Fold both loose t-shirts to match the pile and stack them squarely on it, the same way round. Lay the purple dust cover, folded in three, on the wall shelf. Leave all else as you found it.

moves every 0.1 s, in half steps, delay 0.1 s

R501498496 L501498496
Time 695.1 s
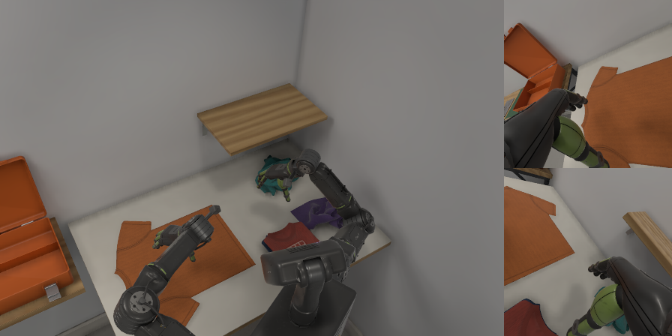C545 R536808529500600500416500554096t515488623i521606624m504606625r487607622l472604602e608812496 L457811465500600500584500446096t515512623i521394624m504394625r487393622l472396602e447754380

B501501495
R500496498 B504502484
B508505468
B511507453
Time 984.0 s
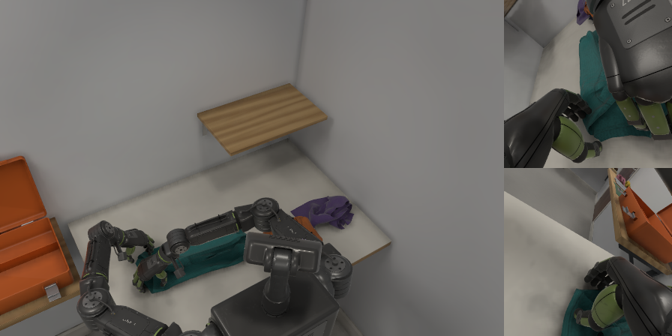C545 R434856461500600500405500469049t515515624i521579625m504579625r488579622l473582609e528795489 L418856489500600500421500439050t514486624i521421625m504421626r487420622l473419609e413797404

L504498499
Rt500499500
hold
hold
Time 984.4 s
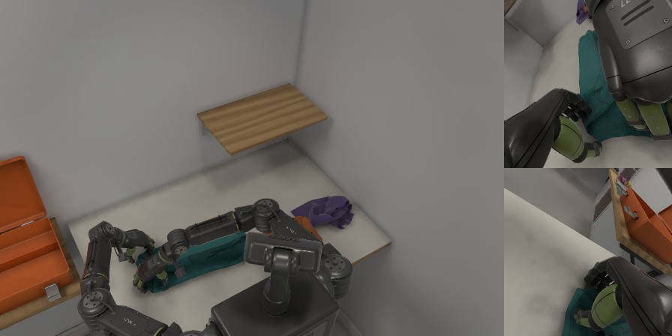C545 R435857461500600500405500468050t515514624i521579625m504579625r488579622l473582609e528795489 L419857489500600500421500439050t514486624i521421625m504421626r487420622l473419609e413798404

hold
R504498501
L504496501
Rt500499501
R504498499
hold
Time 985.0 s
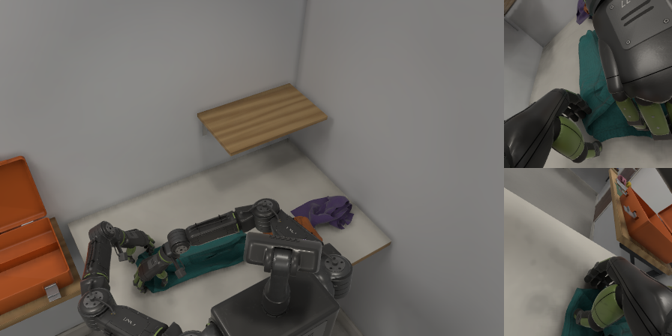C545 R435857461500600500405500468050t515514624i521579625m504579625r488579622l473582609e529795489 L419857489500600500421500439050t514486624i521421625m504421626r487420622l473419609e413798405

hold
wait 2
Rt500501499 L504500499
R502502499 L504502499
R502504499 L502504499
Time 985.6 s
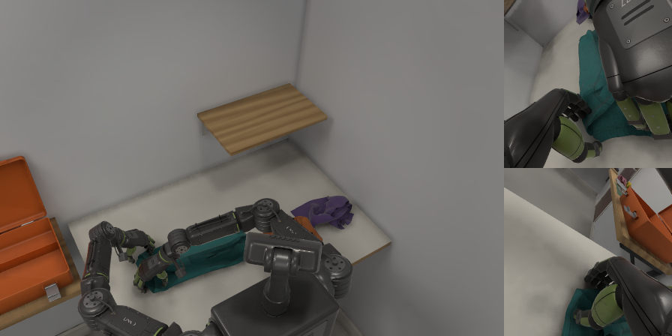C545 R435857461500600500405500468050t515514625i521579625m504579625r488579622l473582609e529795489 L419857489500600500421500439050t514486624i521421625m504421626r487420622l473419609e413798405

R502504499 L502504499
R502504499t501501500 L502504499
R502504499 L502504499
L502504499
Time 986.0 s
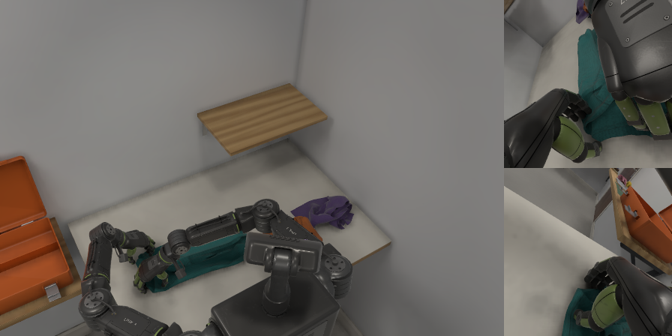C545 R435858461500600500405500468051t515514624i521579625m504579625r488579622l473582609e528796489 L419858489500600501421500439050t514486624i521421625m504421626r487420622l473419609e413799405

L502506499
Rt501504500i500498500r500495500l500494500 Lt501496500i500501500m500501500r500506500l500506500
Rt501511499i500495500m501497500 L502504499t501490499i500504500m500502500
Rt501519497i500491499m501495499 Lt501496500i500501500m500501500
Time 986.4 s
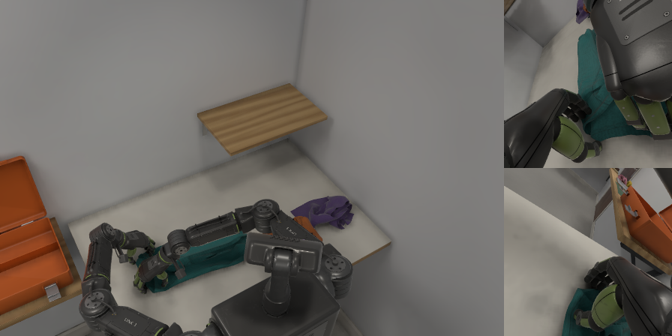C545 R435858461500600501405501468050t515514624i521578625m504579625r488577622l473579609e528796489 L419859489500600501421501439048t515484624i521422625m504422625r487423622l473422609e413799405

R502506500t501519497i500491499m500495499r500497500l500498500 L500506498t501492499i500504500m500503500r500503500l500503500
R502504500t501516497i500492498m500494499r500496500l500497500 Lt501489498i500508499m500505499r500503500
R502502499t501506500i500495500r500495500l500495500 Lt501484497i500510499m500506499l500502500
R502502499m500496500r500494500l500495500 Lt501485497i500511499m500506499r500503500l500503500
